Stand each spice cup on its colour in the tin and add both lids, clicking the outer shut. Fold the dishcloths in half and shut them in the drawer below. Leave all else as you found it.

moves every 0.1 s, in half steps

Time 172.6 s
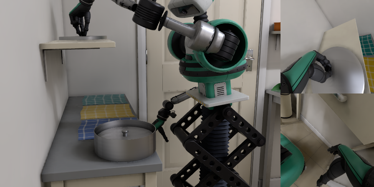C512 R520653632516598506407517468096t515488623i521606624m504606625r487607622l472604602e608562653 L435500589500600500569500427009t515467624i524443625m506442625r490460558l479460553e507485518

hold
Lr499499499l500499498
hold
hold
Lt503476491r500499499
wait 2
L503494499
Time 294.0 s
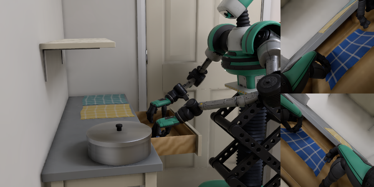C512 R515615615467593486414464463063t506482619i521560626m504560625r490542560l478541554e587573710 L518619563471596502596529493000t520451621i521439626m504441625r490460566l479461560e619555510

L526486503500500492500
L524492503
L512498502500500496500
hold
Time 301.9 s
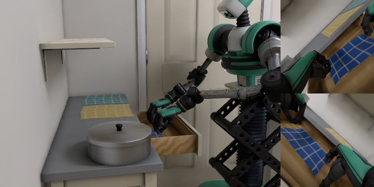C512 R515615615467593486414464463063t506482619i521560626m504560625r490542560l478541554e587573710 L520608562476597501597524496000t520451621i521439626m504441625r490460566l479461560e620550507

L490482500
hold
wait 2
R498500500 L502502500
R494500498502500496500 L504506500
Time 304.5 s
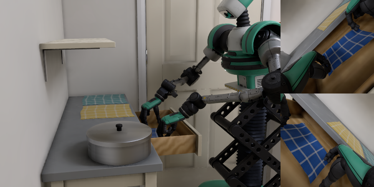C512 R508617613491599496409490460063t506482619i521560626m504560625r490542560l478541554e575570700 L526617562482598501598518496000t520451621i521439626m504441625r490460566l479461560e622551507

R496506496502500494500 L506510502
R496508498502500496500 L506512502
R498508498502500496500 L506510500
R498510498502500496500 L506510500
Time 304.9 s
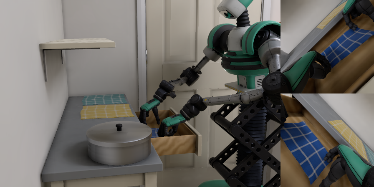C512 R508619612494600497409494460063t506482619i521560626m504560625r490542560l478541554e574570699 L527619562482598501598518496000t520451621i521439626m504441625r490460566l479461560e623552508

R498510498502500496500 L504508500e498498500
R498512498 L504508502e496498500
R498510498502500498500 L502506500
hold
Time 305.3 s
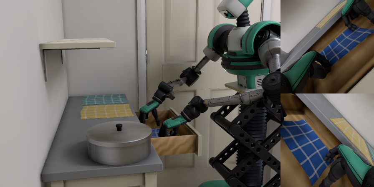C512 R507621612497600499409496460063t506482619i521560626m504560625r490542560l478541554e574570697 L528621562482598501598518496000t520451621i521439626m504441625r490460566l479461560e623552508

hold
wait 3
R500502502 L500502500
hold
R500504500 L500502500
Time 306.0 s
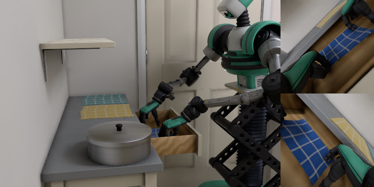C512 R507621612497600499408496460063t506482619i521560626m504560625r490542560l478541554e574570697 L527621562482598501598518496000t520451621i521439626m504441625r490460566l479461560e623552508

L500504500
R500502500
R500502500 L502502500
R500504500
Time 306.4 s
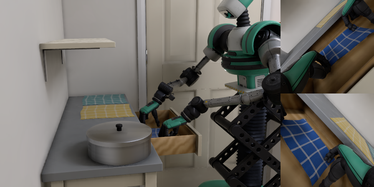C512 R507622612497600499408496460063t506482619i521560626m504560625r490542560l478541554e574570697 L528621562482598501598518496000t520451621i521439626m504441625r490460566l479461560e623552508

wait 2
L500502500
L498502500
L494504498
L492502496
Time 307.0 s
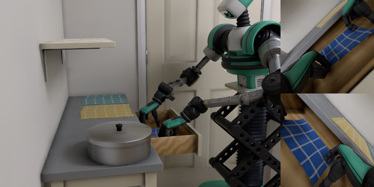C512 R507622612496600499408496460063t506482619i521559625m504559625r490542560l478541554e574570697 L527621562482598501598518496000t520451621i521440626m504441625r490460566l479461560e622552508

R500504500 L490502494500500502500
L490504494
L490504496
L490502496498500502500
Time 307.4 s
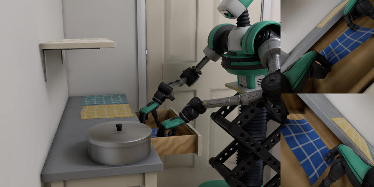C512 R507622612496600499409496460063t506482619i521559625m504559625r490542560l478541554e574570697 L525621561481598501598519496000t520451621i521440626m504441625r490460566l479461560e622553508

L490502494
L490504494500500502500
L490502494
L492502496
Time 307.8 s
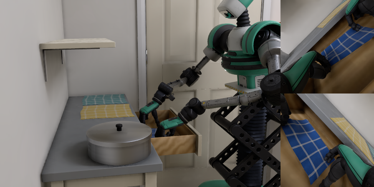C512 R507622612496600499408496460063t506482619i521559625m504559625r490542560l478541554e574570697 L523621560479598501598521496000t520451621i521440626m504441625r490460566l479461560e621553509

L494502496
hold
hold
hold
R502502500e518516491
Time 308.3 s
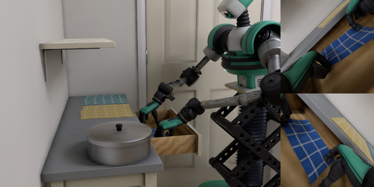C512 R507622612496600499408496460063t506482619i521559625m504559625r490542560l478541554e574570697 L522621560479598501598521496000t520451621i521440626m504441625r490460566l479461560e621553509

Re537534476
Re551544466
Re554544458
Re554540452
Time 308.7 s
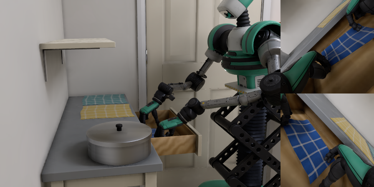C512 R507622611497600498409496460063t506482619i521559625m504559625r490542560l478541554e583578690 L522621560479598501598521496000t520451621i521440626m504441625r490460566l479461560e621553509

Re556534448
Re556530442
R500504502e550522444
Re529512465
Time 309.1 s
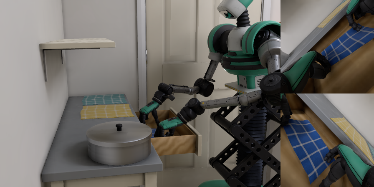C512 R507622611497600498409496460063t506482619i521559625m504559625r490542560l478541554e594584679 L522621560479598501598521496000t520451621i521440626m504441625r490460566l479461560e621553509

hold
hold
hold
hold
R502496502500500502500 L502494500500500502500
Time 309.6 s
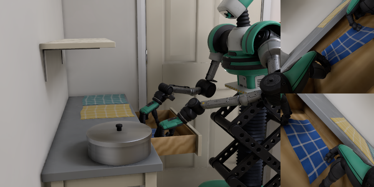C512 R507622612497600498409496460063t506482619i521559625m504559625r490542560l478541554e595585678 L522621560479598501598521496000t520451621i521439626m504441625r490460566l479461560e621553509

R504486502498500504500e499500520 L502484500
R506472504496500508500e495496534 L502468502500500504500
R506458506495500512500e494494540 L502456504500500506500
R508452508495500514500e501498536 L500448510500500508500
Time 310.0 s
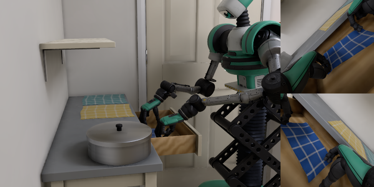C512 R508617612491600496409490460063t506482619i521560626m504559625r490542560l478541554e594584683 L523616560476597501597524496000t520451621i521439626m504441625r490460566l479461560e622551507

R506446512495502514500 L495444514500498510500
R501436520493502516500 L485436529500498512500
R497428532491502520500 L478432541500498512500
R496430540491504520500 L470434551501498514500
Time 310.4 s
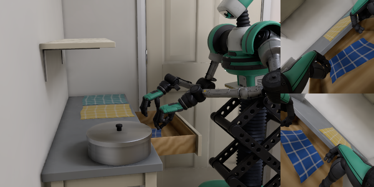C512 R508604616478597491410477462063t506482619i521560626m504559625r490542560l478541554e597585690 L520603565469595501595531497000t520451621i521439626m504441625r490460566l479461560e621551507

R492434544491504520500 L464440556501498514500
R482444549493504518500 L460450556500498512500e455520530
R472456551495504514500 L454456554500498510500
R456466552495504512500 L446462554500498510500
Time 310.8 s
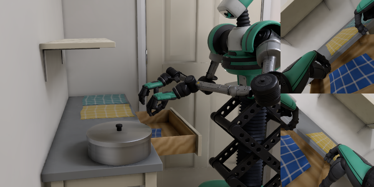C512 R504592626466593487413463466063t506482619i521560626m504559625r490542560l478541554e599583697 L511591577461592500592539499000t520451621i521439626m504441625r490460566l479461560e612555513

R442472552495504512500 L440470551500500510500
R434480543496504512500 L434480541500500510500
R433490531498502508500 L431490527
R429500517498502504500 L429498515500498504500
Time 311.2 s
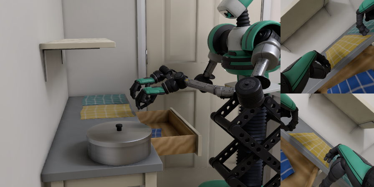C512 R491587635458590485416456469063t506482619i521560626m504559625r490542560l478541554e594581700 L498587585456590500590544499000t520451621i521439626m504441625r490460566l479461560e601559523

R426504511 L424502507e453496536
R438508505500500502500 L434506503
R454508502 L452508498
R476506499 L476504497
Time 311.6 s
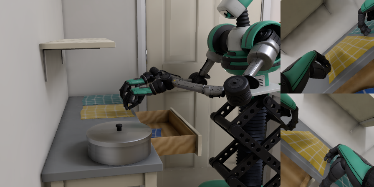C512 R478589636458589485416455470063t506482619i521560626m504559625r490542560l478541554e586578698 L485588586455589500589545500000t520451621i521439626m504440625r490460566l479461560e593558530

L492500498
hold
hold
hold
hold
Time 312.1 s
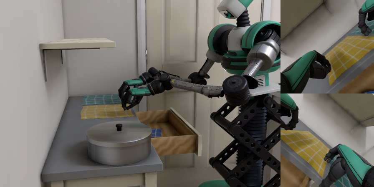C512 R477589636457589485416455470063t506482619i521560626m504559625r490542560l478541554e586578698 L483588586454589500589546500000t520451621i521439626m504441625r490460566l479461560e592558531

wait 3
Lt499511503
Lt499513504
Lt499514504
Lt497518504
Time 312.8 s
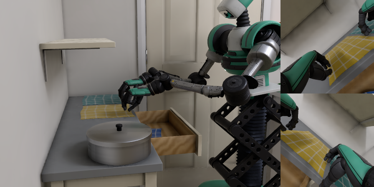C512 R477589636457589485416455470063t506482619i521560626m504559625r490542560l478541554e586578698 L483588586454589500589546500005t519461624i521440626m504441625r490460566l479461560e592558530

Lt497518503
L500500500t497518502
Lt497518500
Lt497518499
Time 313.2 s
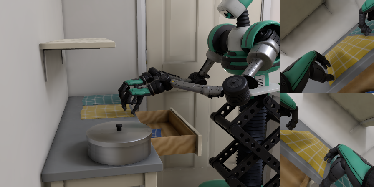C512 R477589636457589485416455470063t506482619i521560626m504559625r490542560l478541554e586578698 L483588586454589500589546500029t515485628i521441626m504440625r490460566l479461560e592558531

Lt498518498
Lt498518497
Lt498518496
Lt498518495
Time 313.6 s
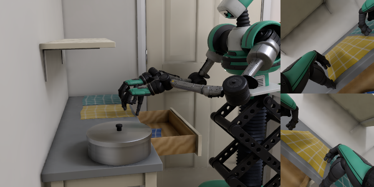C512 R477589636457589485416455470063t506482619i521560626m504559625r490542560l478541554e586578698 L483588586455589500589545500048t513503625i521441626m504441625r490460566l479461560e592558531

Lt498517493
L502498500t498515493
R502500498 Lt499508496
R504500498 L504496502t499502499
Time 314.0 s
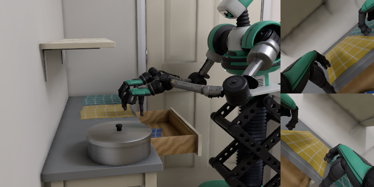C512 R477589636457589485416455470063t506482619i521560626m504559625r490542560l478541554e586578697 L483588586455589500589545500069t510525617i521441626m504440625r490460566l479461560e593558530

R504500498 L504496502500502500500
R504500498 L504496502t500498501
L502498502
R502504498 L502502502
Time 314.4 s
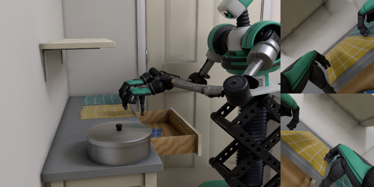C512 R477590636457589485416455470063t506482619i521560626m504559625r490542560l478541554e586578697 L484588586454589501589546499067t510523618i521441626m504440625r490460566l479461560e593558530

R500506500 L500504502498500500500
R500508500 L500508502
R500508500 L500510500t500499501
R502510500 L500512500
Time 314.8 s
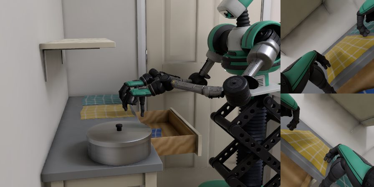C512 R477591635457589485416455470063t506482619i521560626m504559625r490542560l478541554e587578697 L484589587455589500589545499067t510522618i521441626m504440625r490460566l479461560e593559531

R500510500 L500510500t501500500
R500510500 L500510500t500502499
R500510500 L500512500t500502499
R500510502 L500512500t500501500
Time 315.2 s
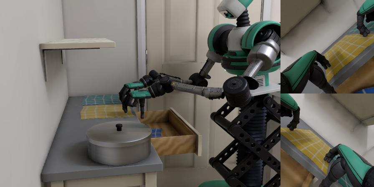C512 R477593635457589485416455470063t506482619i521560626m504559625r490542560l478541554e587579697 L484592587454589500589545499068t510523618i521441626m504440625r490460566l479461560e593560531

R500510502 L500512500
R500510500 L500510500
L500508500
R502502500
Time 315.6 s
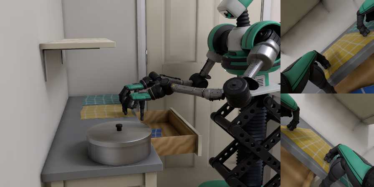C512 R477595635457589485416455470063t506482619i521560626m504559625r490542560l478541554e588579697 L484594587454589500589546499067t510523618i521441626m504441625r490460566l479461560e594561532

hold
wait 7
R500500500
R500502500 L502502500
R500504500 L502504502
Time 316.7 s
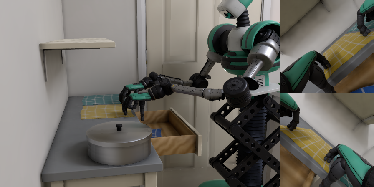C512 R477596636457589485416455470063t506482619i521560626m504559625r490542560l478541554e588579697 L484594587454589500589546499067t510523618i521441626m504440625r490460566l479461560e594561532

R500504500 L500504500
R500504500 L500504500
R500504500 L500504500
R502504500
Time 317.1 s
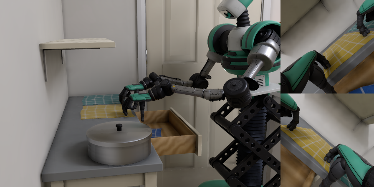C512 R477596636457589485416454470063t506482619i521560626m504559625r490542560l478541554e588579697 L484595587454589500589546499067t510523618i521441626m504440625r490460566l479461560e594561532

R500506500 L500506500
hold
hold
R502506500498500500500 L502504500
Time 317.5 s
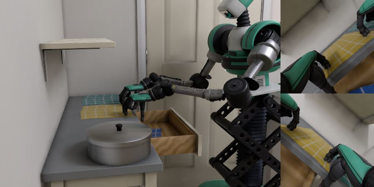C512 R477597636457589485416454470063t506482619i521560626m504560625r490542560l478541554e588579697 L484595587454589500589546499068t510523618i521440626m504440625r490460566l479461560e594561532

R506506500498500502500 L506506502500500502500
R510506502 L510506502500500504500
R512504502498500504500 L514506503502500504500
R514504501498500504500 L514504503502500504500
